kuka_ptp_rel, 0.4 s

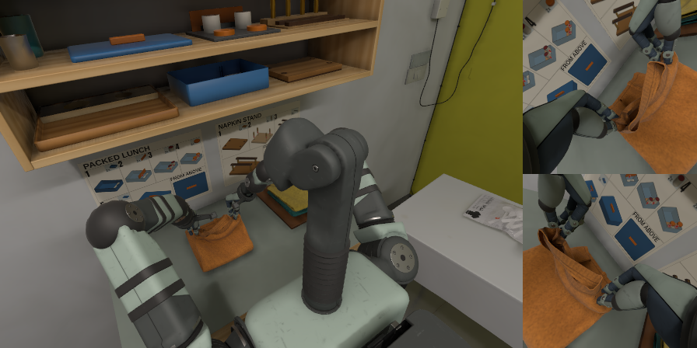R joints 130 18 43 98 31 -2 -19, 573 -66 116, -4 13 -99, 97 23 -1, 1, tips 13 31 106, 17 44 106, 4 45 105, -11 39 102. L joints 136 12 32 100 21 -3 -12, 573 70 118, -2 -13 -99, -98 21 0, 0, tips 7 -36 103, 16 -45 106, 3 -49 104, -11 -40 102. Torso joints 664. Base. Camera -153 220 800, 72 -41 -55, -53 -85 -6

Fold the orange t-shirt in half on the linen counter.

R: PTP_REL {A1 -7.18, A2 -3.52, A3 -1.85, A4 -11.49, A5 -3.01, A6 -2.86, A7 -2.87}
R: GRIP(0.0)
L: PTP_REL {A1 -8.67, A2 -3.34, A3 -1.32, A4 -12.64, A5 -1.84, A6 -3.87, A7 -1.51}
